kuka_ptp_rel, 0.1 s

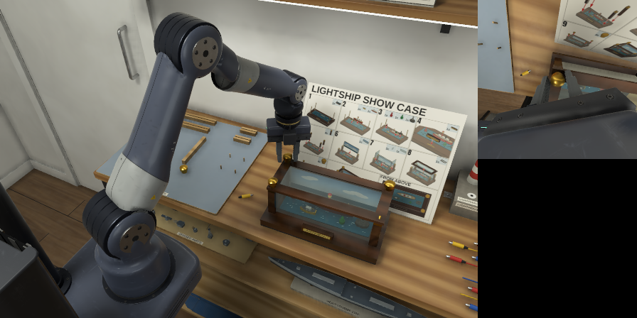R joints 19 42 80 0 58 -49, 524 -160 141, 0 0 -100, 49 -87 0, 33. Torso joints 575. Base. Camera -259 -485 877, 64 40 -66, 48 -88 -6

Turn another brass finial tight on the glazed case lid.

PTP_REL {A1 -0.01, A2 0.09, A3 -0.10, A4 0.01, A5 0.04, A6 -12.49}
